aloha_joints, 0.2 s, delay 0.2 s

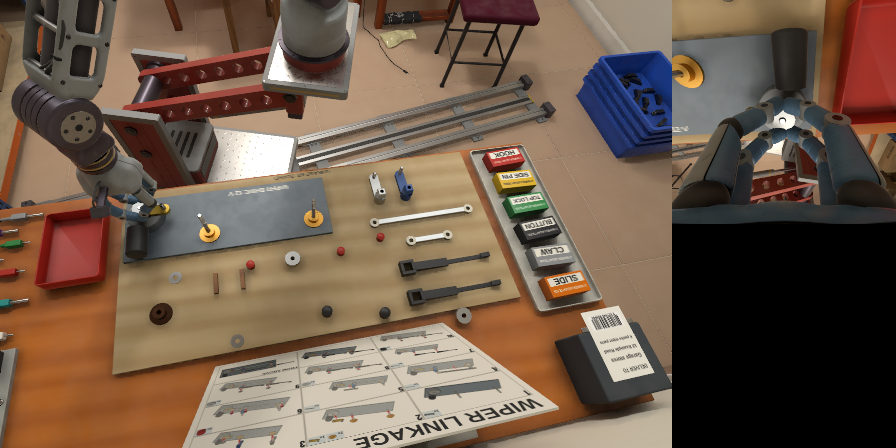R joints 118 38 101 0 41 46, 23 -500 862, 0 0 -100, -97 -26 0, 0, tips 20 -6 146, 18 6 144, -18 7 146, -18 -3 144. Torso joints 381. Base. Camera 405 -813 1508, 0 46 -89, 99 11 5
[2.066, 0.660, 1.766, 0.001, 0.716, 0.811, 0.00, 0.020, -0.006, 0.146, 0.018, 0.006, 0.144, -0.018, 0.007, 0.146, -0.018, -0.003, 0.144, 0.381, 0.000, 0.000, 0.000]

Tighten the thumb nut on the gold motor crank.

[2.066, 0.657, 1.768, 0.007, 0.715, 0.823, 0.09, 0.019, -0.017, 0.146, 0.018, 0.016, 0.146, -0.018, 0.016, 0.146, -0.018, -0.016, 0.146, 0.381, 0.000, 0.000, 0.000]
